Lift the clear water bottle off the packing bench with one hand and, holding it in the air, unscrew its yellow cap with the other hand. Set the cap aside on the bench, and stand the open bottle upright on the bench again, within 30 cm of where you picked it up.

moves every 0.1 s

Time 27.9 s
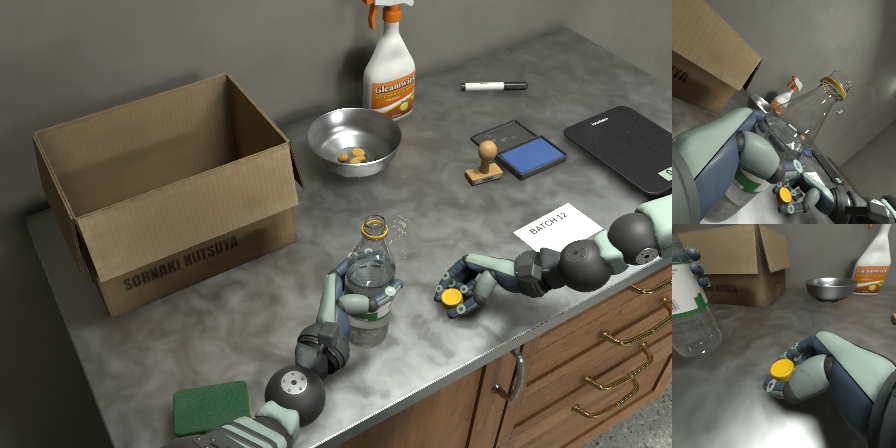C544 R536700418431565467456500590013t513520604i515554605m505538553r492536547e645640413 L512669403589492544544502410035t512483603i517432604m503438604r489436601e470633311

R503497500t500494500i500508500m500500502r500499502 L501502499
R503493500t500491500i499511500m500500505r500499504 L501503499
R504487501t500489500i499512500r500498505 L501504499
R508478503t500493500i499509500m500500505r500499505 L501505499
R512469504t500497500i499505500m500499504r500499504 L501505499
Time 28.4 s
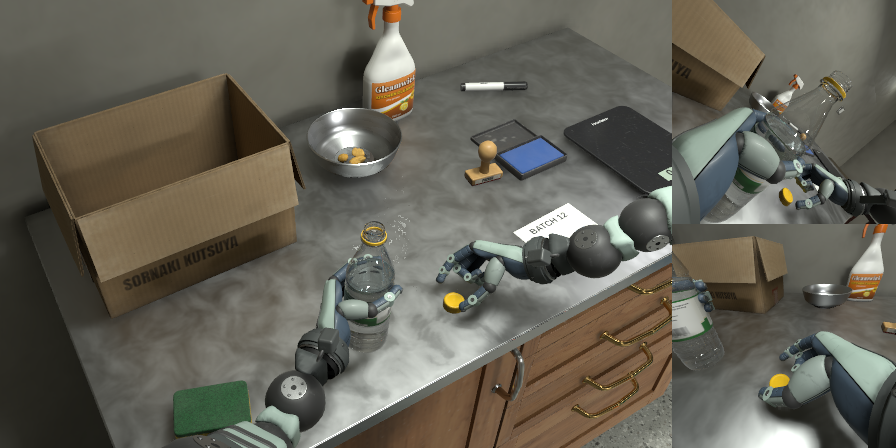C544 R539692420431565467457500590031t513509604i514569605m505537559r492534553e648637411 L512672403589492544544502410035t512483603i517432604m503438604r489436601e470635312

R517464506i499502500m500499504r500500503 L501504499
R520462508 L501503499t505466489m500509497r501507498
R518469508 L501503499
R514478506
R508489503 L500500499
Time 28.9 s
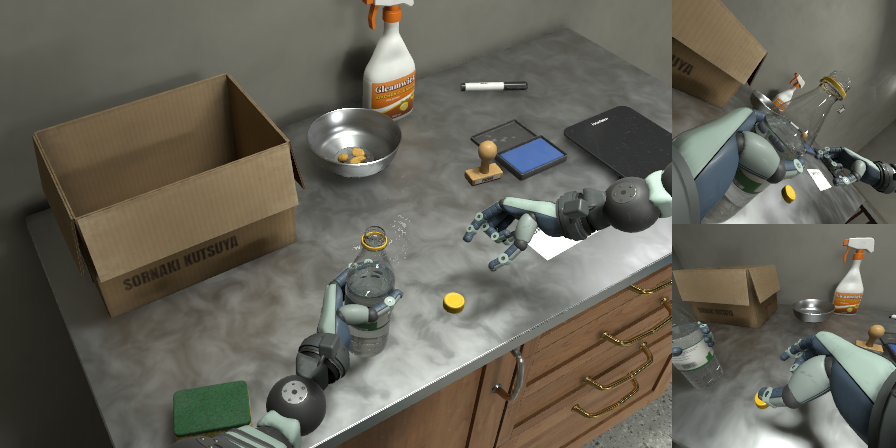C544 R547677423431564467457500590031t513509604i513569605m505536562r492534555e660630405 L512674403589492544544502410035t513483603i517432604m503438604r489436601e469637313

R503496500
hold
hold
hold
hold
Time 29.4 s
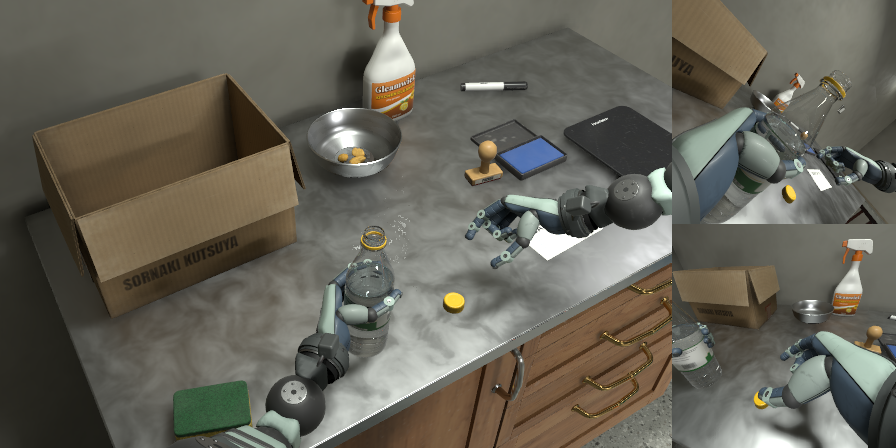C544 R548676424431564467457500590031t513509604i513569605m505536562r492534555e660630405 L512674403589492544544502410035t513483603i517432604m503438604r489436601e469637313

R500500499
hold
R500499499
R500499499
Lt502466489
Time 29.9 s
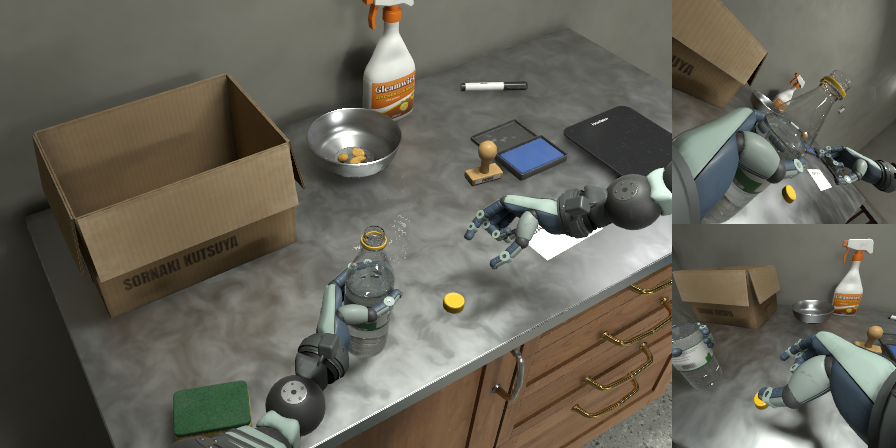C544 R548676424431564467457500590031t513509604i513569605m505536562r492534555e660630405 L512674403589492544544502410035t513483603i517432604m503438604r490436601e469637313

L501500499t501474493i500514499m501507498r500505499
L500500499t500491499i500505500m500502499r500502500
Lt501500500i500499500m500499500r500499500
Lt501500500
L500500499t500499500r500499500
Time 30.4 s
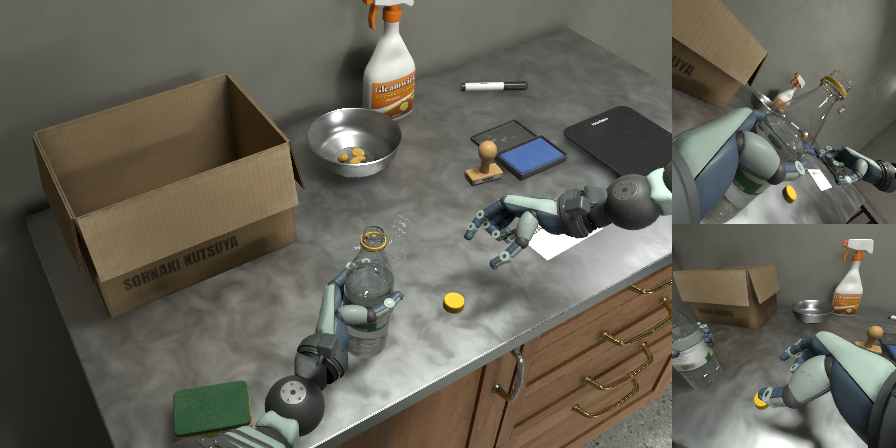C544 R548676424431564467457500590031t513509604i513569605m505536562r492534555e660630405 L512674403589492544544502410042t514487603i518429604m503437604r489434601e469637313

Li500501500m500499500
Lt499500500i500499500m500497500r500497500
Lt499505500i500495500m500491500r500493500
Lt499511501i500491501m500486500r500488501
L501499499t499516500i500490501m500487500r500489501
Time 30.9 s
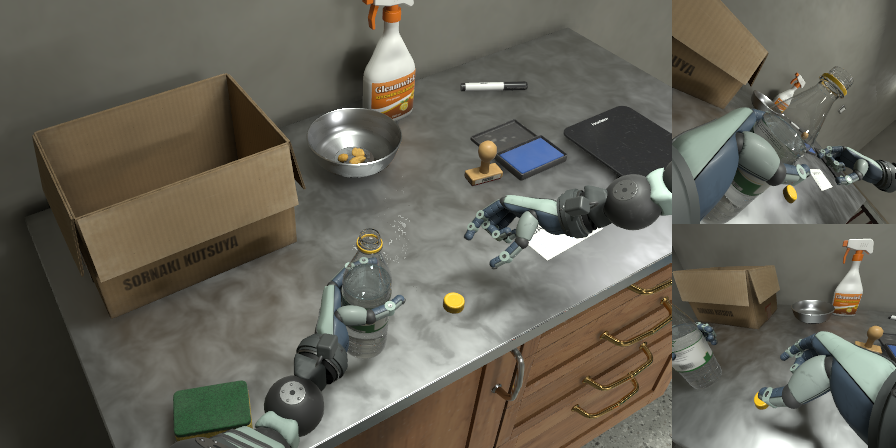C544 R548676424431564467457500590031t513509604i513569605m505536562r492534555e660630405 L512674403589492544544502410055t513493604i518423604m503428605r489426602e469637313

Lt500513501i500486499m500489501r500489500
L500499498t500510500i500486497m500490501r500490500
L499499498t500507499m501491500
L497499497t500505499i500498499r500495500
L493499495t500504499i500502501m500497500r500497500
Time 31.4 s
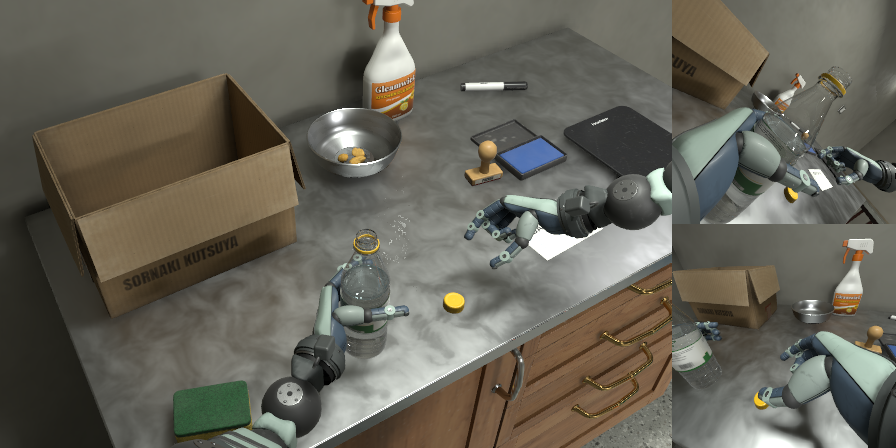C544 R548676424431564467457500590031t513509604i513569605m505536562r492534555e660630405 L511674402590492544544502410081t513511603i518406602m504411605r489411602e469637313

L487498492t500502500i500504501
L480497489i500504501
L472495485t500499500i500503501
L466492482
L465488481i500501501
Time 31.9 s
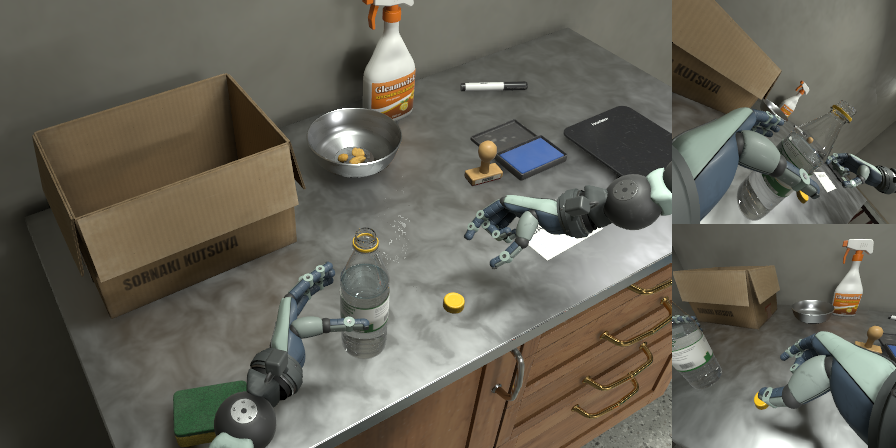C544 R548676424431564467457500590031t513509604i513569605m505536562r492534555e660630405 L496672395589492544544502410081t513511603i518410604m503411605r489410602e467636304

L467484483
L476484487
L485486492
L493491496
L498497498
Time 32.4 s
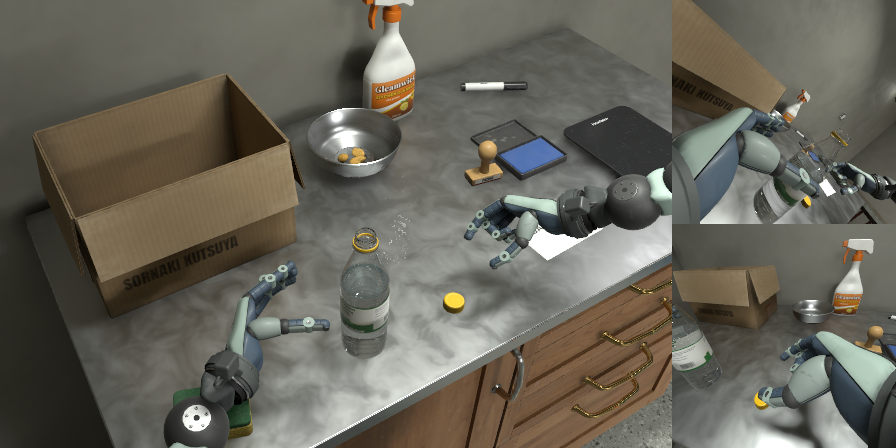C544 R548676424431564467457500590031t513509604i513569605m505536562r492534555e660630405 L487665390590492544544502410081t513511603i518411604m503411605r489410602e466634295

hold
hold
hold
hold
hold
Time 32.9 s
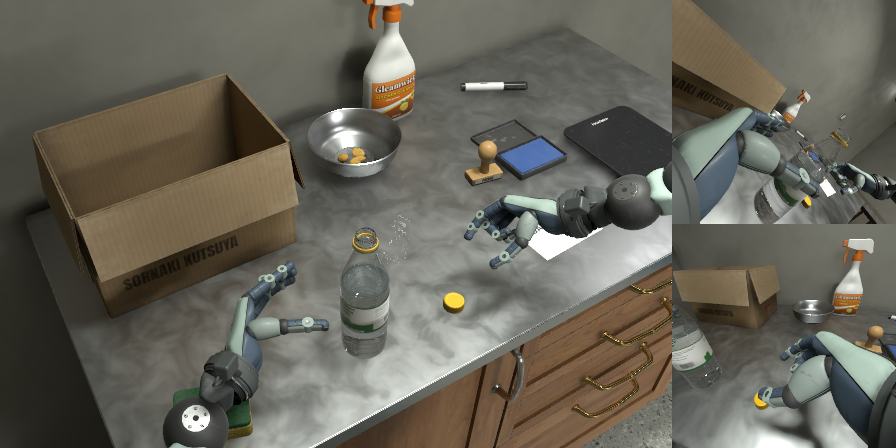C544 R548676424431564467457500590031t513509604i513569605m505536562r492534555e660630405 L486665390589492544544502410081t513511603i518411604m503411605r489410602e466634295

hold
hold
hold
hold
hold
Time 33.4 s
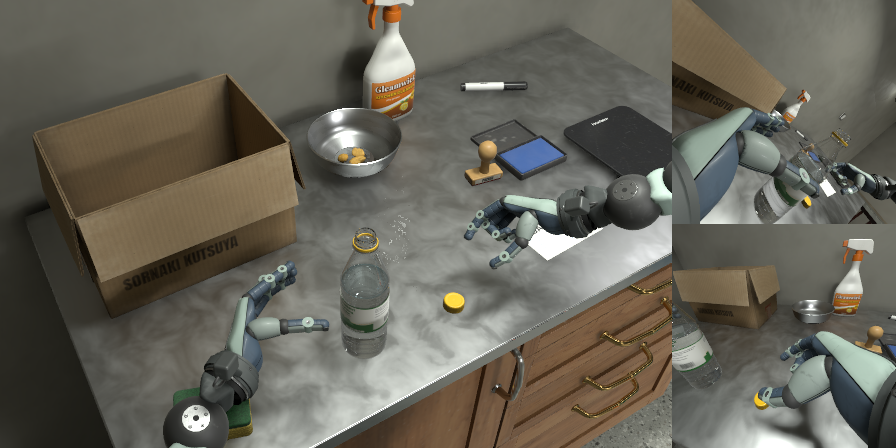C544 R548676424431564467457500590031t513509604i513569605m505536562r492534555e660630405 L486665390589492544544502410081t513511603i518411604m503411605r489410602e466634295

hold
hold
hold
hold
hold
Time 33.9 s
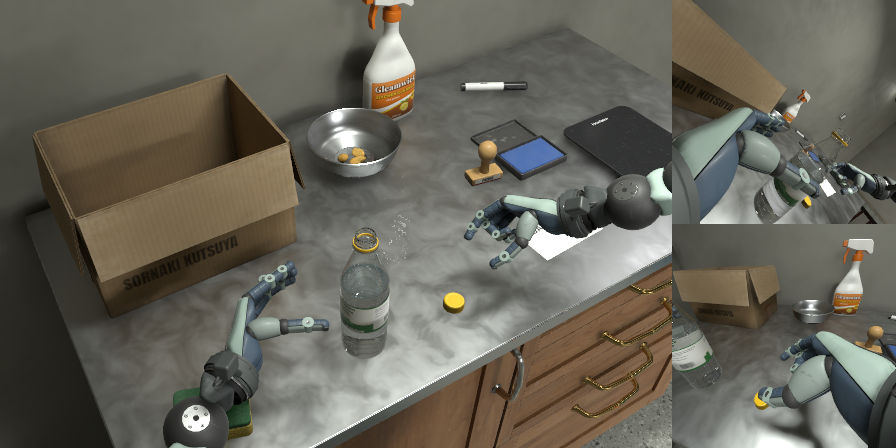C544 R548676424431564467457500590031t513509604i513569605m505536562r492534555e660630405 L486665390589492544544502410081t513511603i518411604m503411605r489410602e466634295

done
